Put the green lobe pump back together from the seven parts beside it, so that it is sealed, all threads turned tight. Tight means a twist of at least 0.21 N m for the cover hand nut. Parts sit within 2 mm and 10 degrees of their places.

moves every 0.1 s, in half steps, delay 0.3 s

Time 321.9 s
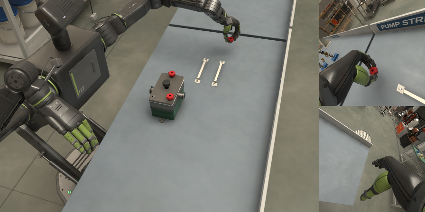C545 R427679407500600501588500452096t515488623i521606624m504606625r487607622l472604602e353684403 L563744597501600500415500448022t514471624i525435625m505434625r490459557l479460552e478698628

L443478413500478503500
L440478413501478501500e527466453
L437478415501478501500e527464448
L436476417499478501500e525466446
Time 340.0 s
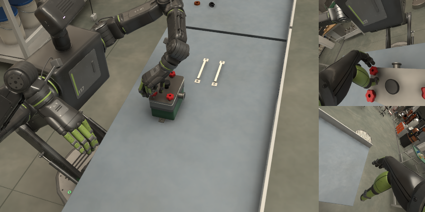C545 R427679406500600501588500452096t515488623i521606624m504606625r487607622l472604602e353684403 L475735504500600501591499542041t515481624i524426625m506426625r490460565l478460558e494678586

L500498503499404499500
L499498501499412499500e424396500
L500498500499424499500
L501496501499438499500
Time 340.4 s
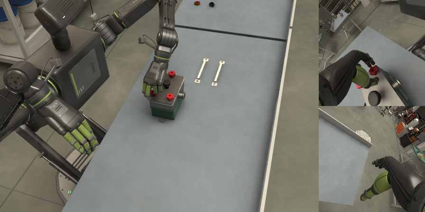C545 R426679406500600501588500452096t515488623i521606624m504606625r487607622l472604602e353684403 L475734504501600501534499594041t515481624i524426625m506426625r490460566l479461559e484666599

L501498501499448499500
L501498501499452499500
L501498501500452500500e465472470
L503498503500446500500e473478470
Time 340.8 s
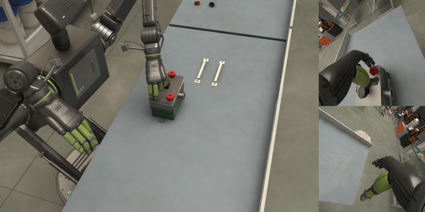C545 R426679406500600501588500452096t515488623i521606624m504606625r487607622l472604602e353684403 L474734504501600501483500599041t515481624i524426625m506426625r490460566l479461559e466644591

L501498501499440499500e489488472
L500498500499438499500e506496469
L500498500497430500500e517504460
L501498499497412500500e525508438
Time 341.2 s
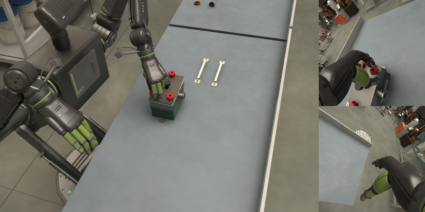C545 R426679406500600501588500452096t515488623i521606624m504606625r487607622l472604602e353684403 L474734504501600501447499585041t515481624i524426625m506426625r490460566l479461559e460640585

L501500499499396499500e536518415
L500500500500390500500e541528405
L499498501500390500500e539536406
L499498501500390500500e534540412
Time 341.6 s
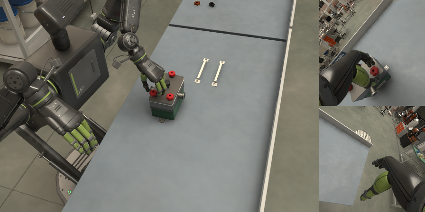C545 R426679406500600501588500452096t515488623i521606624m504606625r487607622l472604602e353684403 L474734503500600500408500540041t515481624i524426625m506426625r490460566l479461559e465642572

L500500503500390500500
L500500503499390499500
L500498500499392499500
L500498500500392500500e490512453
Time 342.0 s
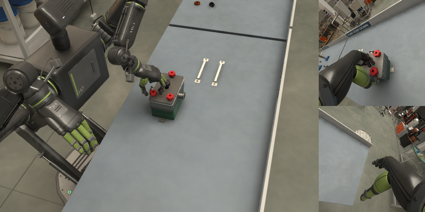C545 R426679406500600501588500452096t515488623i521606624m504606625r487607622l472604602e353684403 L474734503499600500409499459041t515481624i524426625m506426625r490460566l479461559e471649554

L500498503500400500500e455486455
L500498503499422499500e430472456
L500496500499448499500e440478466
L500498503497474500500
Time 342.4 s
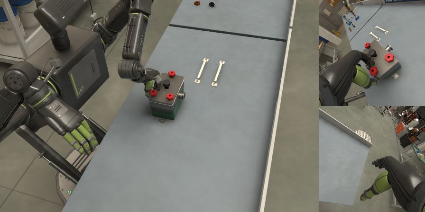C545 R426679406500600501588500452096t515488623i521606624m504606625r487607622l472604602e353684403 L474734503499600501468500405041t515481624i524426625m506426625r490460566l479461559e466649543

hold
hold
hold
L499498501500504500500t500495500i500504500m500505500
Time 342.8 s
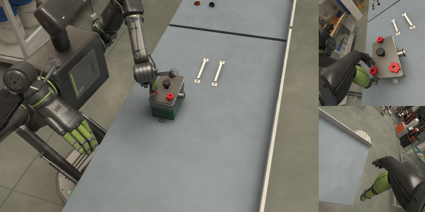C545 R426679406500600501588500452096t515488623i521606624m504606625r487607622l472604602e353684403 L474734503500600500501500400041t515481624i524426625m506426625r490460566l479461559e459646539

L499498501500506500500
L499498501500508500500t500495500i500504500m500505500
L500498503500508500500t500496500i500504500m500505500e508504503
L500498503500506500500t500496500i500504500m500505500e513506504
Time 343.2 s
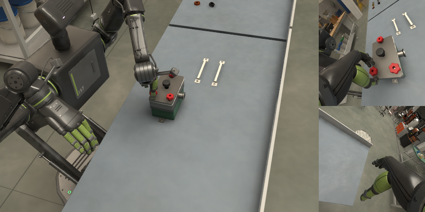C545 R426679406500600501588500452096t515488623i521606624m504606625r487607622l472604602e353684403 L474734503500600500499500400036t515479624i524428625m506428625r490460566l479461559e459646539

L500500503500508500500t500496500i500504500m500501500e511504503
L500500503500518500500t500496500i500504500e511504506
L499500501501534501500t500501500i500505500e520506511
L500500503501554501500t500494498i499502499m500505498e520504520
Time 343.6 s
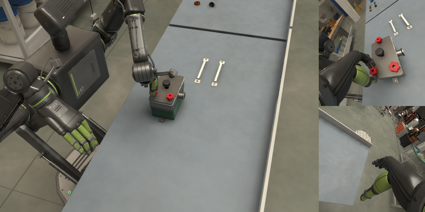C545 R426679406500600501588500452096t515488623i521606624m504606625r487607622l472604602e353684403 L474734503500600500494500400027t515474624i524432625m506432626r490460566l479461559e461647540

L500500503500572500500t501481494i498508497m499512496r500500498l500499498
L500500503500590500500t502475492i498510496m499513495r500500497l501500497
L499498504501602501500l501499497e527498549
L499498504501604501500t501475492m500512496r500500497l501499497
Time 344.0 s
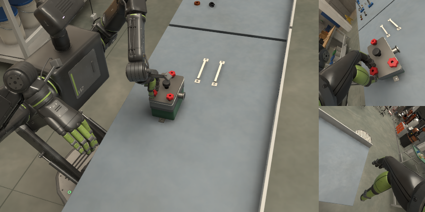C545 R426679406500600501588500452096t515488623i521606624m504606625r487607622l472604602e353684403 L474734503499600500463500407025t515474624i524435625m506433625r490460566l479461559e464647544

L501500504501604501500t500473490i499512497m500513495r500500497e544514572
L500500506500606500500t501470488i498514496m500515494l500500498e554526585
L500500506500606500500t501468487r500500497l500500498
L501502504501606501500i498514495l500500498
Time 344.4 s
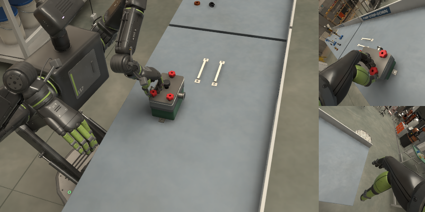C545 R426679406500600501588500452096t515488623i521606624m504606625r487607622l472604602e353684403 L474734503499600501409500459023t517472624i523435625m506434625r490460562l479460556e471647557

L501502504503606503500t500469487r500499497l500499498e542550612
L501502504500602503500
L501504504500598503500e529566605
L501504504500592503500m500516493r499499499l500499499
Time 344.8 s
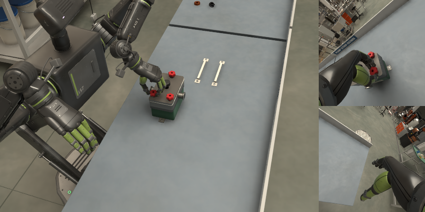C545 R426679406500600501588500452096t515488623i521606624m504606625r487607622l472604602e353684403 L474734503500600501407500538022t517472624i524435625m506434625r490460559l479460553e481656579

L501504504500584503500
L503504503500580503500
L501502501501576504500t500469487r500499499l500500499
L501502501501576504500e530574510
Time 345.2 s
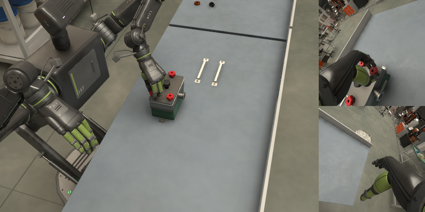C545 R426679406500600501588500452096t515488623i521606624m504606625r487607622l472604602e353684403 L474734504501600500456500590022t516471624i524435625m506434625r490459557l478458552e487670598

L500502500500580503500e540594494
L501502501500586503500e537582474
L501502501503592503500
L501502499503598503500
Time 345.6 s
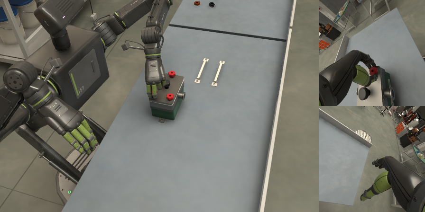C545 R426679406500600501588500452096t515488623i521606624m504606625r487607622l472604602e353684403 L474734504501600500513500599022t514472624i524436624m506434625r490458556l478458551e493685601

L501500499503606503500
L501500499501608501500e524522408
L501500499501608501500
L501500499503608503500e508502398
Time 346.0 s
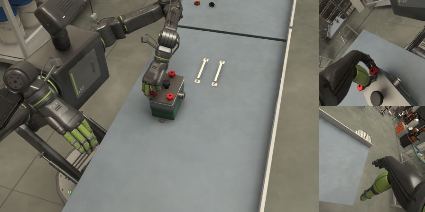C545 R426679406500600501588500452096t515488623i521606624m504606625r487607622l472604602e353684403 L475734504501600500574499567022t514472624i524436624m506434625r490458556l478458551e499695589

L500498497503606503500
L500498497503606500500e494494401
L500498497503608500500e484464414
L499498499503608500500e473428425
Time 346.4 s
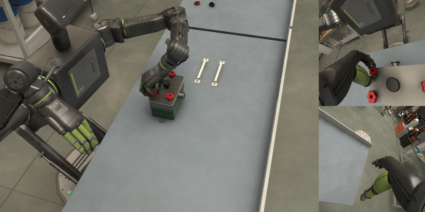C545 R426679406500600501588500452096t515488623i521606624m504606625r487607622l472604602e353684403 L475734504500600499600500492022t514472624i525436624m506434625r490458556l478458551e501697569

L499498499503604500500e463412438
L499498499503588500500t503469487i497514495r500499500e462420454
L497498500503566500500e466436469
L499496501501536499500
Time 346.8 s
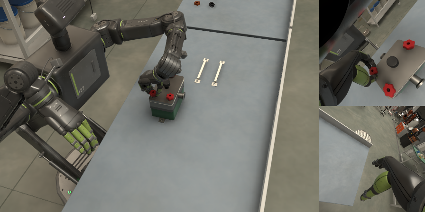C545 R427679406500600501588500452096t515488623i521606624m504606625r487607622l472604602e353684403 L475735504499600499563499423022t514471624i525436625m506434625r490458556l478458551e496685553

L499496501501512499500
L499498501500502500500
hold
Lt501476492i498511497m500512496
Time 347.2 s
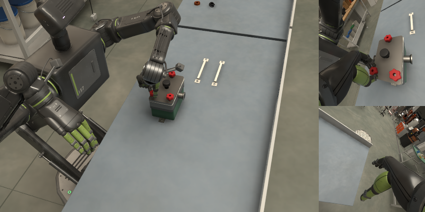C545 R426679406500600501588500452096t515488623i521606624m504606625r487607622l472604602e353684403 L475735503499600500527500404022t515471624i524435625m506434625r490457556l478458551e491677549

L499498501500496500500t500492498i499504499m500504499e496492499
L499498501500492500500t500501500i500499500m500499500
L499498501500484500500t500503500i500497500m500497500
L499498501500474500500t500505500i500495500m500496500
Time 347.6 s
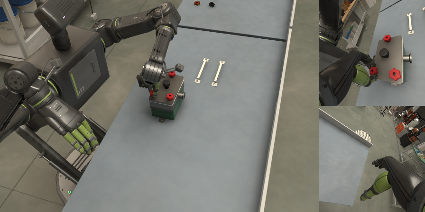C545 R427679406500600501588500452096t515488623i521606624m504606625r487607622l472604602e353684403 L475735503499600500527500404022t515471624i524435625m506433625r490457556l478458551e491676549

L500498503499454499500t500509500i499491500m500492499r500502503l501502504
L500498506499434499500t500507500i499491500m500495499r500503504l500501503e507498530
L500500506499414499500i500496500m500498500r500502507l501502506
L500500503499398499500i500501500e512496562
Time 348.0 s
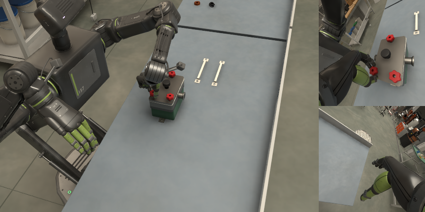C545 R426679406500600501588500452096t515488623i521606624m504606625r487607622l472604602e353684403 L475735503499600500542500409031t515475624i524430625m506429626r490457556l478458551e492677551

L499498504499392501500r500500504l500500503
L499498504497392500500r500500502l500500502e517522590
L499500504499392499500r500500502l500500502
L499500504500390500500r500500502
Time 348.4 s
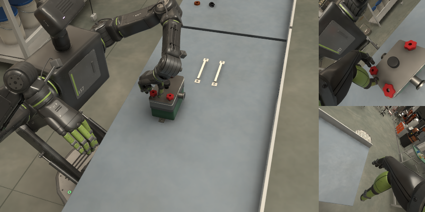C545 R427679406500600501588500452096t515488623i521606624m504606625r487607622l472604602e353684403 L475735503500600500590500457041t515481624i524425625m506426625r490460563l479461557e494676564

L497498503499390499500
L497498503499392499500e472478593
L497498503499394499500
L499498504499394499500e449442560
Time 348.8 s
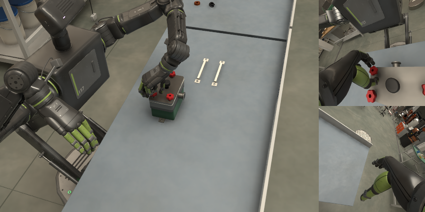C545 R427679406500600501588500452096t515488623i521606624m504606625r487607622l472604602e353684403 L475735504500600500593500538040t515481624i524426625m506426625r490460566l478461559e495678586

L499498504499402499500
L499498501499410499500e425400505
L499498499499420499500
L500496500499436499500
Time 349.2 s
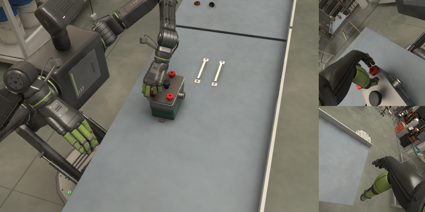C545 R426679406500600501588500452096t515488623i521606624m504606625r487607622l472604602e353684403 L475735504501600501538499593040t515481624i524426625m506426625r490460566l478461559e484666599

L501496501499448499500e431430462
L503498503500454500500e456458471
L503498503499454501500e465468470
L503498503497450500500e466472469
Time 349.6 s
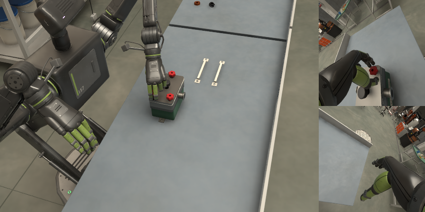C545 R426679406500600501588500452096t515488623i521606624m504606625r487607622l472604602e353684403 L474735504501600501485499599040t515481624i524426625m506426625r490460566l478461559e467645592

L500498500499444499500e483484469
L499498499499438499500e503496469
L500498500499432499500e515504465
L503498500499414499500e525508443
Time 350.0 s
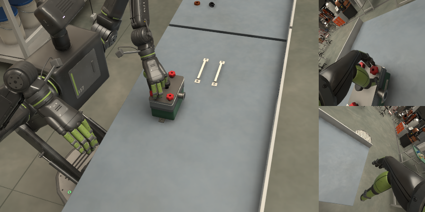C545 R426679406500600501588500452096t515488623i521606624m504606625r487607622l472604602e353684403 L474735504500600501451500587040t515481624i524426625m506426625r490460566l478461559e460640586

L503498500497398500500e534514421
L500498500499392499500e526516405
L500500500500390500500e524524402
L497500500500390500500e525532409
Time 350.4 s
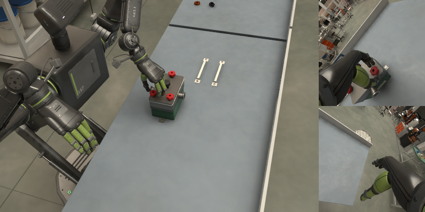C545 R426679406500600501588500452096t515488623i521606624m504606625r487607622l472604602e353684403 L474734504501600500411500545040t515481624i524426625m506426625r490460566l478461559e465642574

L499500501500390500500
L500500503500392500500
L501498501499392499500
L500498500499392499500
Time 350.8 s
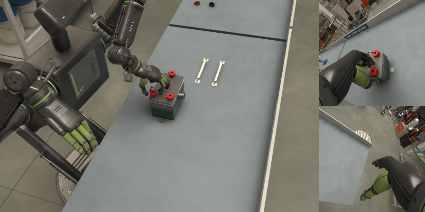C545 R426679406500600501588500452096t515488623i521606624m504606625r487607622l472604602e353684403 L474734503500600500406500465040t515481624i524426625m506426625r490460566l478461559e469647554

L500498503499394499500e480504458
L500498503499414499500e450484459
L501496501497438500500e440478464
L499498501497468500500
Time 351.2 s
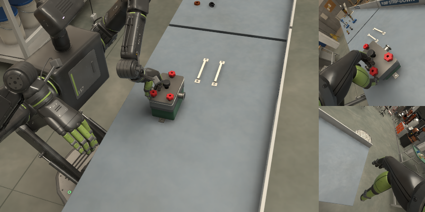C545 R426679406500600501588500452096t515488623i521606624m504606625r487607622l472604602e353684403 L474735503499600501463500407040t515481624i524426625m506426625r490460566l478461559e466649543

L499498501499490501500
hold
hold
L500500503500504500500t500496500i500504500m500505500
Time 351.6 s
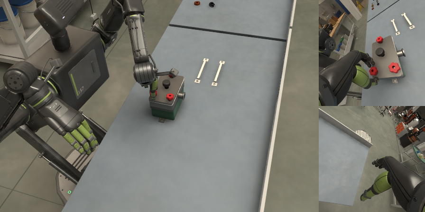C545 R426679406500600501588500452096t515488623i521606624m504606625r487607622l472604602e353684403 L474735503500600500501500400040t515481624i524426625m506426625r490460566l478461559e459646539

L500498503500506500500
L500498503500508500500i500504500m500505500
L500498503500508500500t500497500i500504500m500505500e506502503
L500500503500506500500t500497500i500504500m500505500e510504504
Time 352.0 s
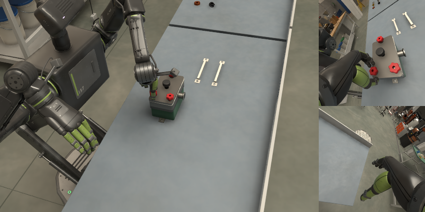C545 R426679406500600501588500452096t515488623i521606624m504606625r487607622l472604602e353684403 L475735503499600500500500400037t515480624i524428625m506428625r490460566l478461559e459646539

L500500503500508500500i500504501m500501500e510504504
L499500501500520500500t500497500i500504500e510502507
L499500501500534500500t500497500i500505500m500499499e518506513
L499498501500552500500t500497501i500501500e520502520
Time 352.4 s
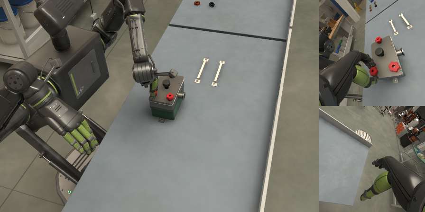C545 R426679406500600501588500452096t515488623i521606624m504606625r487607622l472604602e353684403 L475735503499600500494500400028t515476624i524433625m506433626r490460566l478461559e461647540

L500498503500572500500t500501501i500502500m500501500
L500500503500590500500t501489497i499508497m500507498r500500499l501500499
L499500504501600501500t502476492i498514496m500512496r500500497l501500497e526500548
L499500504501604501500t502467486i497517494m500516493
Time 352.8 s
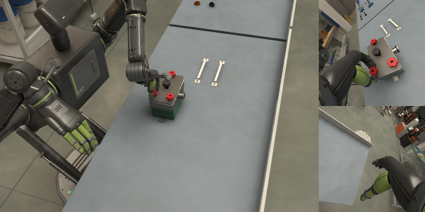C545 R426679406500600501588500452096t515488623i521606624m504606625r487607622l472604602e353684403 L474734503499600500463500407027t515474625i524434626m506432625r490460566l478461559e464647544

L500500506501606501500t501468487r500500497e550518572
L500500506501606501500t501467487i497517494m499516494r500500497l500500498
L501500507501606501500t500468487l500500498
L500500508501606501500r500500497l500499498
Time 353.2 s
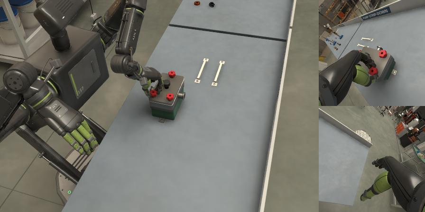C545 R426679406500600501588500452096t515488623i521606624m504606625r487607622l472604602e353684403 L474735503499600500409499459022t517472624i524437625m507434625r490460563l479461557e471648557

L500502508501604501500
L501502507501602501500i497516494r500499497l500499498e537560613
L501502507500598503500
L501502507500590503500e519564589
